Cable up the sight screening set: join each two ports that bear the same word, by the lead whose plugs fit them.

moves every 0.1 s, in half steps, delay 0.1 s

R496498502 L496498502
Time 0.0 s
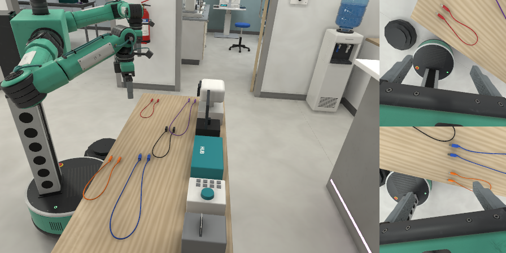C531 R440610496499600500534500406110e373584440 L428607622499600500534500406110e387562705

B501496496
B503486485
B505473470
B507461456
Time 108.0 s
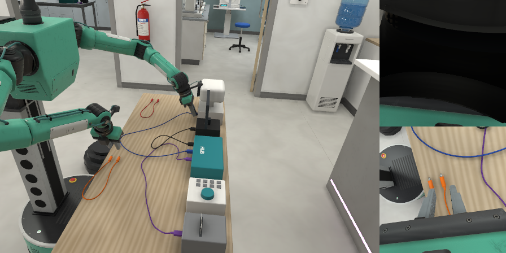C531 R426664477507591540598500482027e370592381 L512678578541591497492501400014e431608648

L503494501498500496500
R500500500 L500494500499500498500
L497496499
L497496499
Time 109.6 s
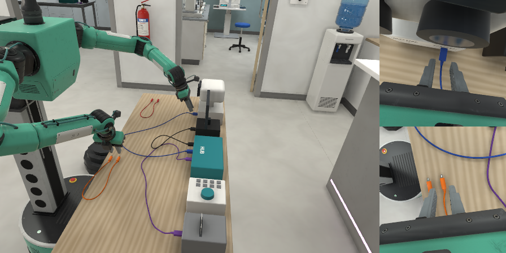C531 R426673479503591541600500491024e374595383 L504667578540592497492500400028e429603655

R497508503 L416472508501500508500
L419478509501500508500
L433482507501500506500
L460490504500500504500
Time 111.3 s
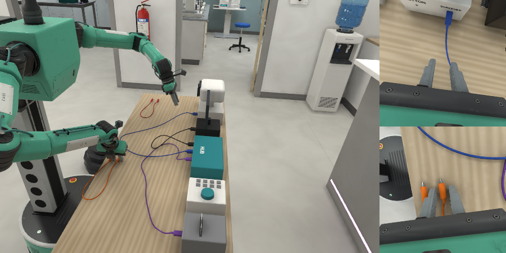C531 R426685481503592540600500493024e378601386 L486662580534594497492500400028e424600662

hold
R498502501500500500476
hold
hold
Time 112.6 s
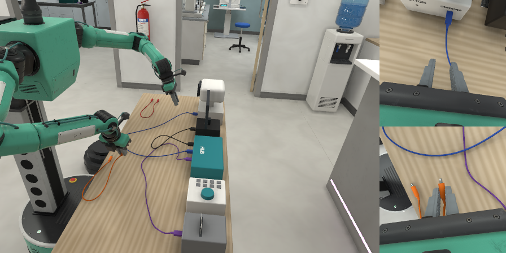C531 R440668471517592536590500457010e372593382 L486662580534594497492500400028e424600662

R588494422500554500500
R589498420499554498500
R588500420499556498500
R589498418499556498500e523498507
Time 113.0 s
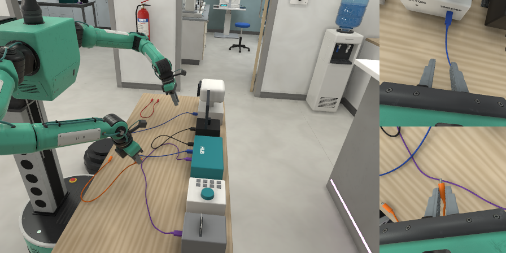C531 R459667454530592527566501425010e373593382 L487662579534594497492500400028e424600662

R589500418500556500500
R588500420499554498500
R585506426499556498500
R582518434499556498500
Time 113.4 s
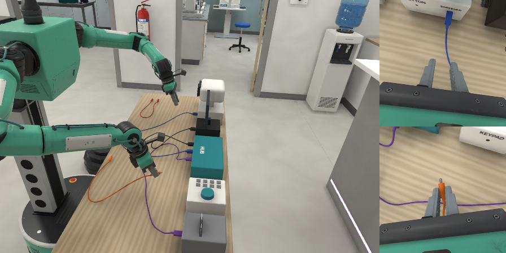C531 R478668436538591513530501405010e379594385 L487662579534594497492500400028e424600662

R573530453500550500500
R560542472498542501500
R540536487497530499500
R516518497
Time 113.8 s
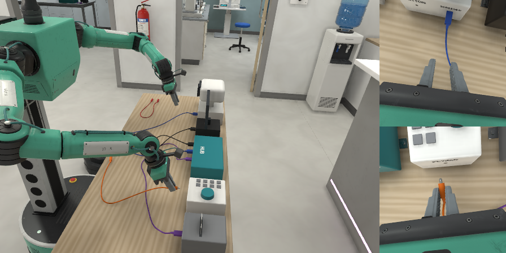C531 R493675427540592499496501400010e389599391 L487662579534594497492500400028e424600662

hold
R494498502500500500500
hold
hold
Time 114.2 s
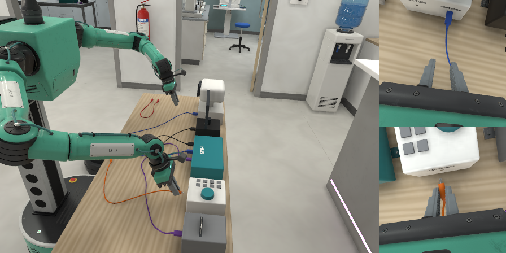C531 R494676427541591497492500400010e390599391 L486662579534594497492500400028e424600663

R499498503
hold
R499496503 L498500501
hold
hold
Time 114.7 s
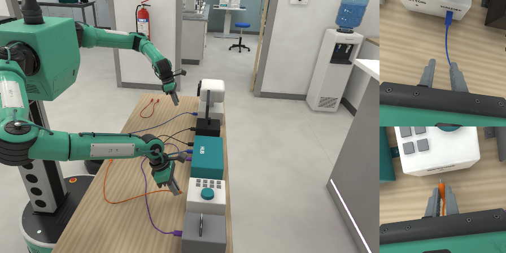C531 R494676427540591497493500400010e390599391 L487662579534594497492500400028e424600662

hold
R505498496e511492504
R510496489e511496506
R514496492e512500508
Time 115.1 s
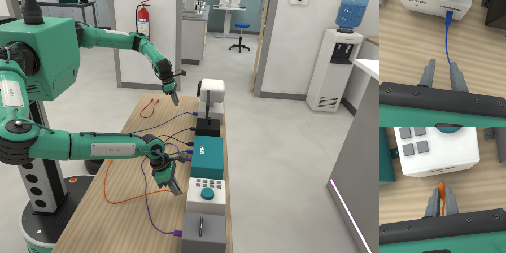C531 R496676426541591497493500400010e391598392 L487662579534594497492500400028e424600662

R512498497
R513496501499500498500
R515496500
R517496499500500496500
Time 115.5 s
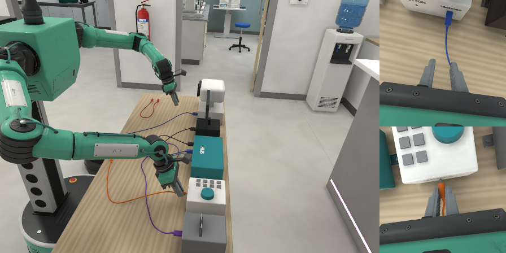C531 R498676425540591497493500400010e393599393 L486662579534594497492500400028e424600662

R523498499499500494500
R526498500499500492500
R530498498
R525498498
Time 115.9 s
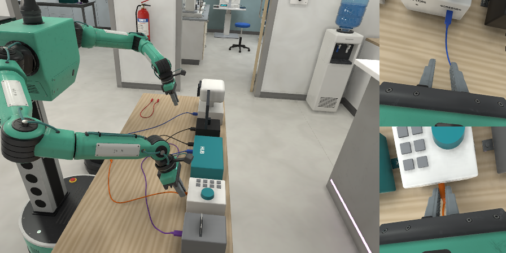C531 R500676425542591497493500400010e394599394 L486662579534594497492500400028e424600662

hold
hold
R513498499500500496500
R504498500501500497500
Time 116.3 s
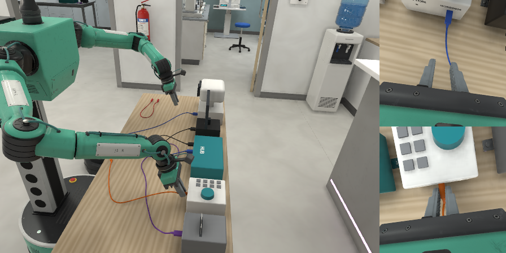C531 R500676425541591497493500400010e395599394 L486662580534594497492500400028e424601662

R500498500499500498500
R499498503499500498500
R499498503
hold
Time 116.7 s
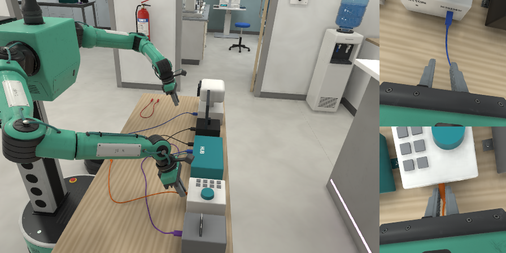C531 R500676425541591497492500400010e394599394 L487662580534594497492500400028e424600662

hold
R499498503500500500514
hold
hold
hold
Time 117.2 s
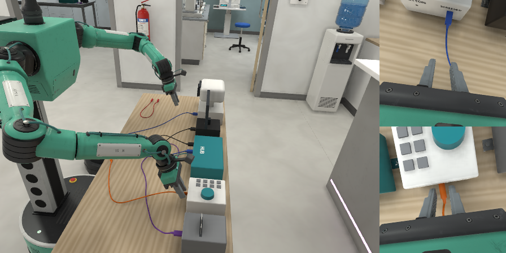C531 R500676425540591497492500400024e394599394 L487662580534594497492500400028e424600663

R492484501
R481460502
R467448510500490500500
R453454523500476500500
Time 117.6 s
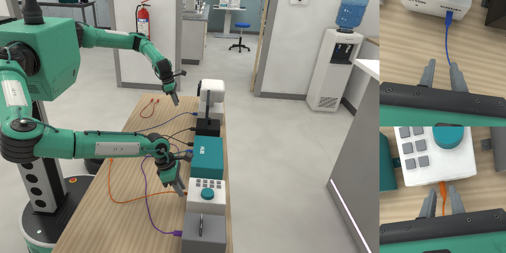C531 R498671425541591497493500400024e390597391 L487662579534594497492500400028e424600663

R442470536500462500500
R432484549500450500500e459486476
R426496556500444500500e463486479
R422498560500442500500
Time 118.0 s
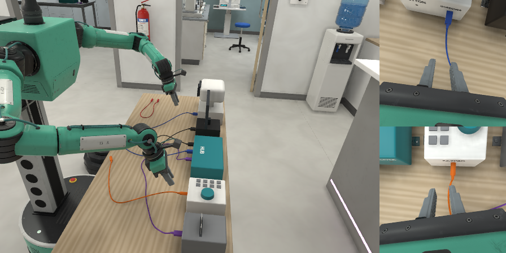C531 R485666433540591509523500403024e381593385 L487662579534594497492500400028e424600662

R422500560500442500500
R420500561501442502500
R420500561501442502500
R417500560500440500500
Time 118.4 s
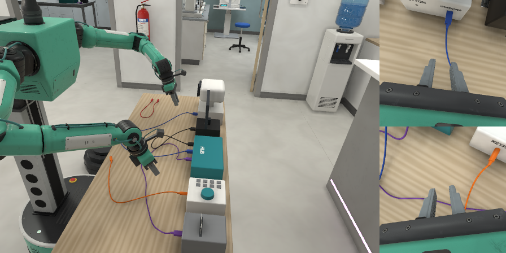C531 R468666446532591525562500421024e374592382 L487662579534594497492500400028e424600662

R418502557500442500500
R418500557500442500500
R419500559500442500500e497496499
R420500557501442502500
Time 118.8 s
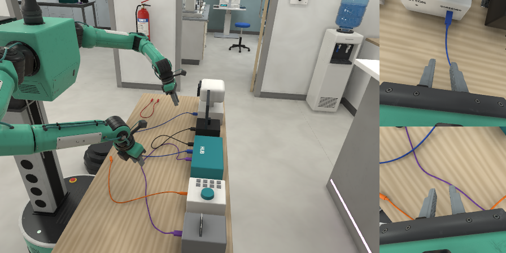C531 R451666458519591536589500455024e371592381 L487662579534594497492500400028e424600662

R417500556501442502500
R419504555500442500500
R418510553500442500500
R424520551498444501500
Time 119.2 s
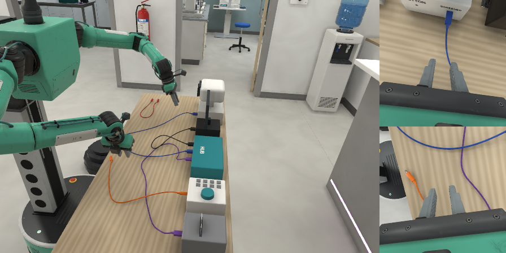C531 R434667470502591541600500497024e372593382 L487662579534594497492500400028e424600662

R430528546498448501500
R442530538500454500500e533516516
R460522524500468500500
R481510511500486500500
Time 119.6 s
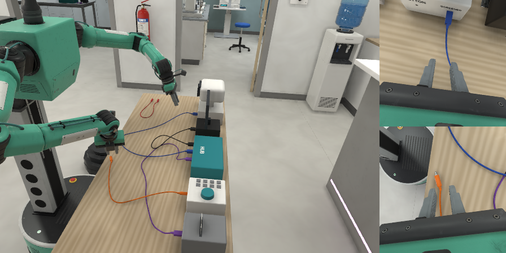C531 R420673479487591538594500533024e377596384 L487662580534594497492500400028e424600662

hold
hold
hold
hold
R499518507
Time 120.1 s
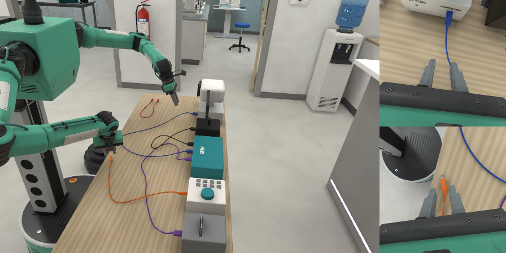C531 R419674479485591538593500536024e377597384 L487662579534594497492500400028e424600662

R497540512500498500500
R497546512
R498538510
R494528507
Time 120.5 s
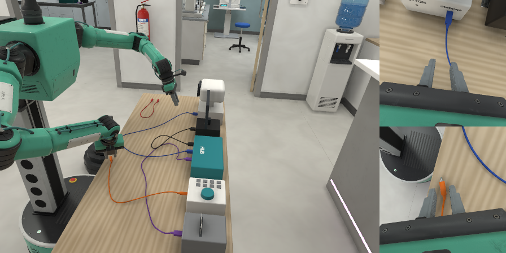C531 R419682481485591538593500537024e380601387 L487662580534594497492500400028e424600662

R497518503
hold
R498502501
hold
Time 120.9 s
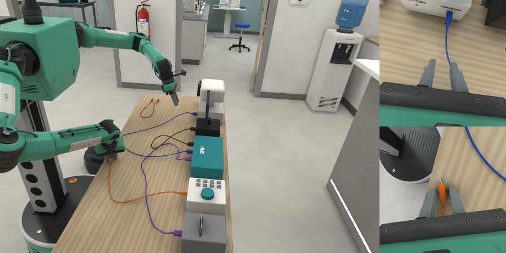C531 R419685482485591538593500537024e380602387 L487662580534594497492500400028e424600662

hold
R498502501500500500476
hold
hold
hold
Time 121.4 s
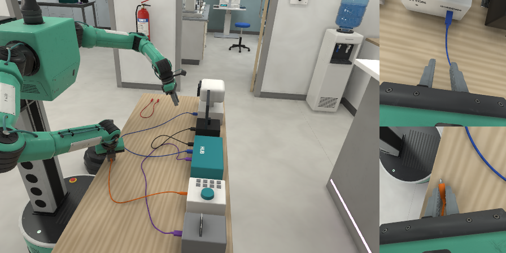C531 R419685482485591538593500537010e380602387 L487662580534594497492500400028e424600662

R499490503500504500500
R503466501500512500500
R516442497500526500500
R536432493500540500500
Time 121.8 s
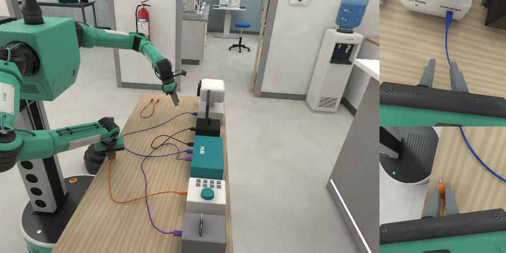C531 R420679482489591539596501527010e378600385 L487662580534594497492500400028e424600662

R555436491500550500500e494472492
R571446487500556500500e499476494
R582462482500560500500e506486499
R590480481500562500500e516498506
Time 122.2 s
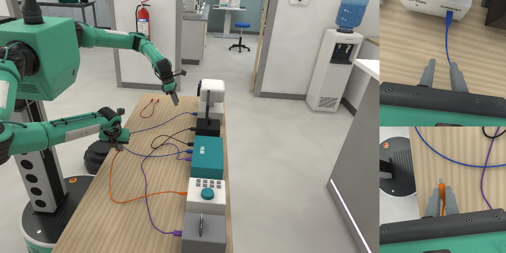C531 R435668479504591540599501487010e378595384 L487662580534594497492500400028e424600662

R593492479499562498500e524502511
R593498477499562498500
R593498477500562500500
R593498477500560500500
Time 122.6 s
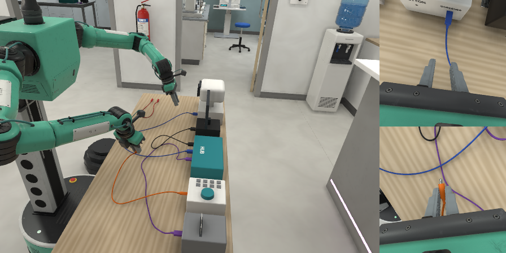C531 R455667474522592534583501444010e383596387 L487662579534594497492500400028e424600662

R592500475500560500500
R592500475500562500500
R592500475500562500500e551508532
R592500475497562499500
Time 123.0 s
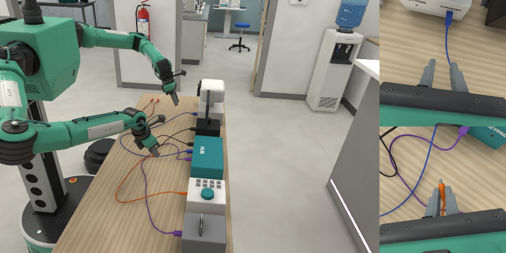C531 R476667469534592521550501414010e392599392 L487662579534594497492500400028e424600662

R585508476497562499500
R578520479500562500500
R566532482500556500500
R552540488500550500500
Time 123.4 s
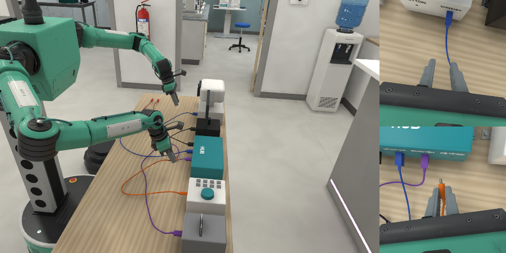C531 R493671464539592504509500400010e402603401 L487662580534594497492500400028e424600662

R533534495500536500500
R512518497
R499502498499504498500
hold
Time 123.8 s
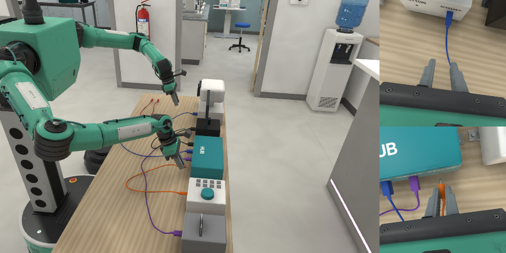C531 R498676463540592497492500400010e406606405 L487662580534594497492500400028e424600663

hold
R498498501
R501498497
R508496492
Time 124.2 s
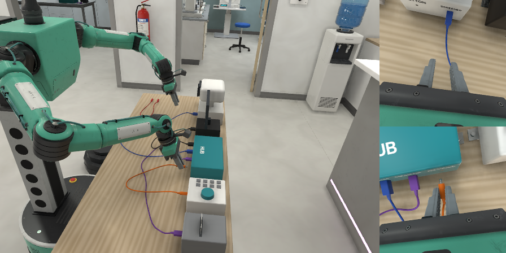C531 R498676463540592497492500400010e406606405 L487662580534594497492500400028e424600662

R511494491
R513496494
R512498497
R515498500e514494511
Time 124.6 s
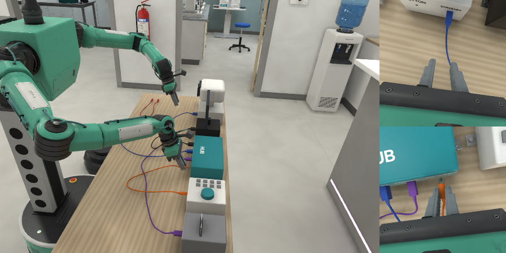C531 R500676461540592497492500400010e407606406 L487662580534594497492500400028e424600662

R517496499499500498500
R519494498498500494500
R523496499
R527496497499500494500
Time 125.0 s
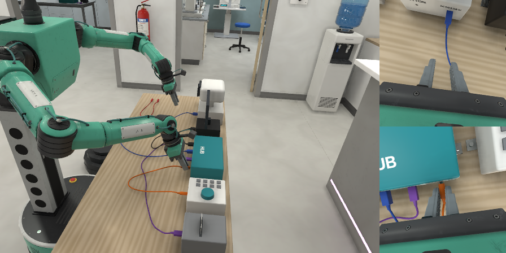C531 R503676461540592496492499400010e408605408 L486662579534594497492500400028e424600662

R525496498
hold
hold
R513496499500500496500
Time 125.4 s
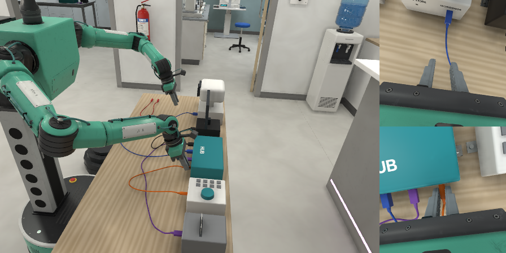C531 R503676461539592496492499400010e409605409 L486662579534594497492500400028e424600662

R504498500501500497500
R500498500501500497500
R498498501
hold
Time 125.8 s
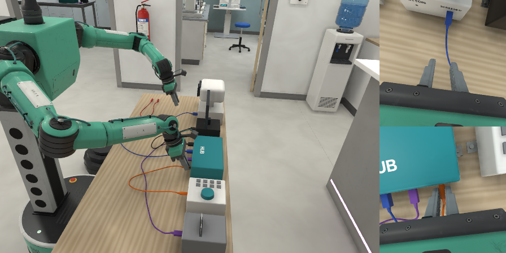C531 R503676461539592497492500400010e409605408 L487662580534594497492500400028e424600662

R499498503
hold
hold
R498498501500500500515 L498498501500500500497
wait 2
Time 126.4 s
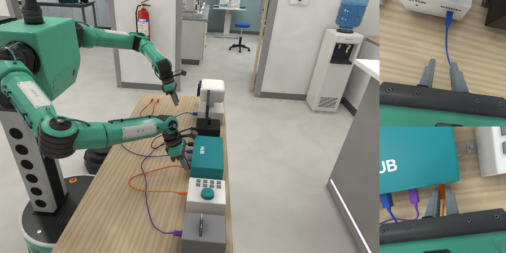C531 R503676461539592497492500400022e409605408 L487662580534594497492500400025e424600662

R496498502
R490484502 L491498510500492500500
R481460502 L483502527499478498500
R475452502 L472504545499462498500
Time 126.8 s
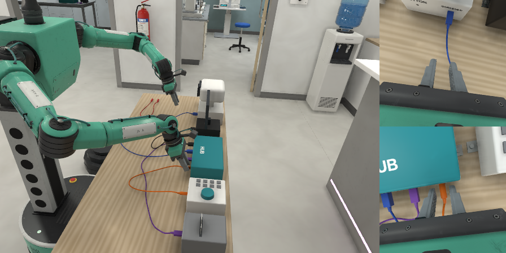C531 R502674462539592497492500400025e408604406 L486662581534594499496500400025e422600664

R473462503 L463506560501450497500
R473474503501500502500 L459506566501444497500
R472482501 L458506569501442497500
R470486502501500502500 L456508569501442497500
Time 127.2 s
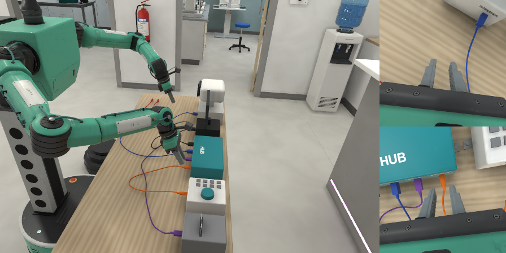C531 R497667462539592497492500400025e405602403 L478664594534593512533500405025e416602670

R464486503500500504500e491488489 L456508569501442497500
R460488502 L456506569501442497500
R459488505501500502500 L453508568502442499500
R458492503502500504500 L454510566502442499500
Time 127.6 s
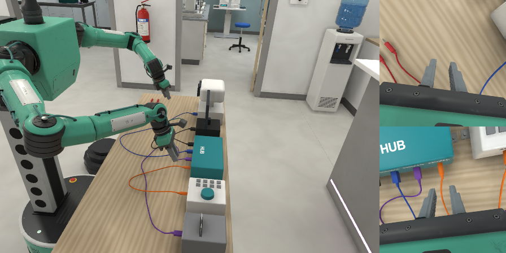C531 R489664462537593497492500400025e401600400 L469666608528593526569500428025e409603676

R460492502500500504500 L454512566502440499500
R462492503 L456518565502442499500e476496519
R467492504501500502500 L456526560502442499500e477502517
R470494502501500502500 L462526554504448498500
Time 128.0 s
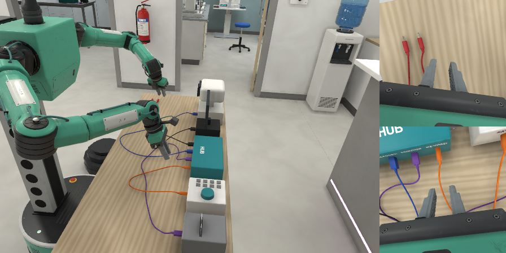C531 R481663463535594497492500400025e398599397 L460669622514592536593500463025e403603681

R473496503 L465526546503454501500
R481496502499500503500 L476518530503468501500
L488508512
R497498499
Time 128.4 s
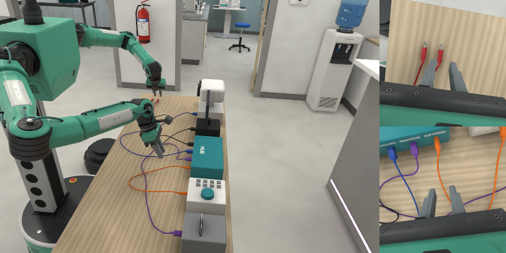C531 R477662464534594497492499400025e397599396 L454674630503591541600500492025e400604682

L500498500500500500500
hold
hold
L497498499
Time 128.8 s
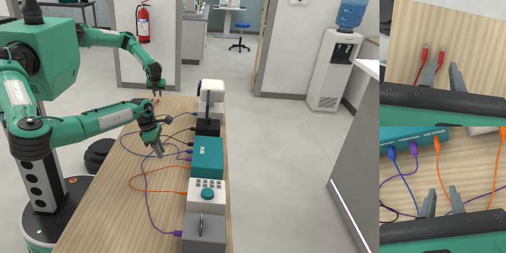C531 R477662463534594497492499400025e397599396 L454674631503591541600500492025e400604682

R497498499
R497500497
hold
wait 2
L497522508502500499500
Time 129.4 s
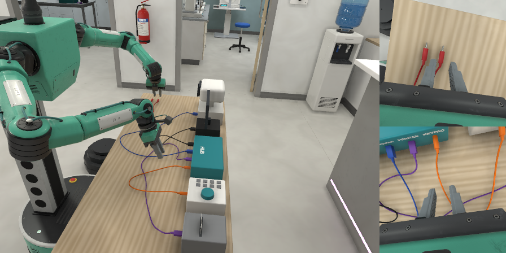C531 R477662463534594497492499400025e396599395 L454674630503591541600500492025e400604682

L496544515
L496548517502500499500
L497538512
L499526507
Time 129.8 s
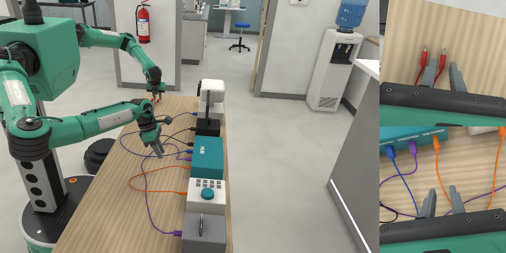C531 R477662463534594497492499400025e396599395 L453682633503591542600500492025e399607682

L497518503
L498508501
R498498501
hold
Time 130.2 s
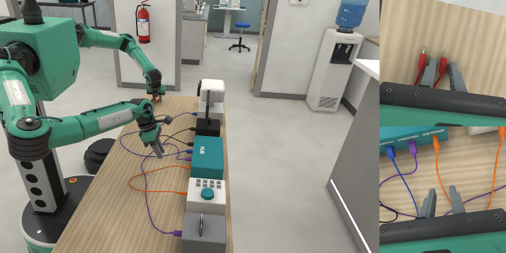C531 R477662463534594497492499400025e396599395 L453685634503591542600500492025e399607682

hold
L498506501500500500475
hold
hold
hold
